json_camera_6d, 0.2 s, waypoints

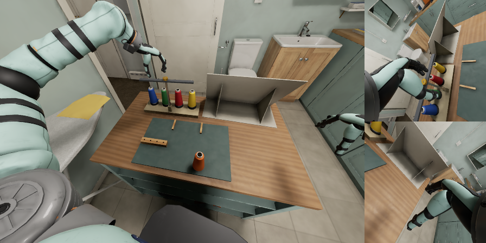R 440 48 365, 5 66 75, 21 -74 64, 81, tips 13 -10 103, 18 89 104, 3 90 105. L -107 -205 503, 5 66 75, -78 49 -39, 54, tips 13 -6 105, 20 -73 106, 5 -73 106. Base. Camera 558, -5 -67 -74
{"right": {"position": [0.440, 0.048, 0.365], "rotation": [-0.976, -0.125, 0.177, 0.211, -0.737, 0.643], "gripper": 0.081, "thumb": [0.013, -0.010, 0.103], "index": [0.018, 0.089, 0.104], "middle": [0.003, 0.090, 0.105]}, "left": {"position": [-0.107, -0.205, 0.503], "rotation": [0.627, 0.560, -0.542, -0.778, 0.495, -0.388], "gripper": 0.054, "thumb": [0.013, -0.006, 0.105], "index": [0.020, -0.073, 0.106], "middle": [0.005, -0.073, 0.106]}, "base": [0.000, 0.000, 0.000]}

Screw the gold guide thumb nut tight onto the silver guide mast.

{"right": {"position": [0.440, 0.048, 0.365], "rotation": [-0.976, -0.125, 0.177, 0.211, -0.737, 0.642], "gripper": 0.081, "thumb": [0.013, -0.010, 0.103], "index": [0.018, 0.089, 0.104], "middle": [0.003, 0.090, 0.105]}, "left": {"position": [-0.107, -0.204, 0.501], "rotation": [0.625, 0.558, -0.546, -0.779, 0.492, -0.389], "gripper": 0.054, "thumb": [0.013, -0.006, 0.105], "index": [0.020, -0.073, 0.106], "middle": [0.005, -0.073, 0.106]}, "base": [0.000, 0.000, 0.000]}
